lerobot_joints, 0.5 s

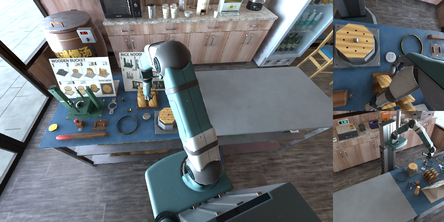R joints -7 40 91 49 -115, 599 25 176, 31 -51 -80, -41 68 -60, 67, tips 26 -10 124, 22 70 100, 5 73 106. Torso joints 654. Base. Head -19 56. Camera 8 149 835, 53 -19 -83, -33 -94 0
{"j1.pos": -6.6, "j2.pos": 39.7, "j3.pos": 91.3, "j4.pos": 48.9, "j5.pos": -114.6, "grip.pos": 69, "thumb_x.pos": 26.2, "thumb_y.pos": -10.2, "thumb_z.pos": 123.7, "index_x.pos": 22.2, "index_y.pos": 70.1, "index_z.pos": 99.8, "middle_x.pos": 4.7, "middle_y.pos": 72.8, "middle_z.pos": 105.7, "t1.pos": 654.4, "forward.pos": 0.0, "left.pos": 0.0, "turn_left.pos": 0.0, "pan.pos": -19.3, "tilt.pos": 55.6}

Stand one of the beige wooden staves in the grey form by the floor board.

{"j1.pos": -6.6, "j2.pos": 39.7, "j3.pos": 91.2, "j4.pos": 49.0, "j5.pos": -114.6, "grip.pos": 14, "thumb_x.pos": 16.3, "thumb_y.pos": 44.2, "thumb_z.pos": 122.5, "index_x.pos": 22.2, "index_y.pos": 70.0, "index_z.pos": 99.9, "middle_x.pos": 4.7, "middle_y.pos": 72.3, "middle_z.pos": 105.0, "t1.pos": 654.4, "forward.pos": 0.0, "left.pos": 0.0, "turn_left.pos": 0.0, "pan.pos": -19.2, "tilt.pos": 55.6}
